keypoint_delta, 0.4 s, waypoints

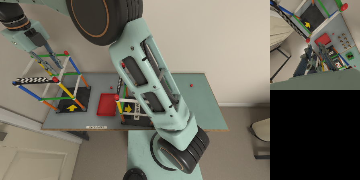R -361 362 354, 0 100 0, 38 0 92, 28. Base. Head 0 57. Camera 807, 0 84 54, 100 0 0

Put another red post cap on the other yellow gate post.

R626531572495499488505500511 E500500
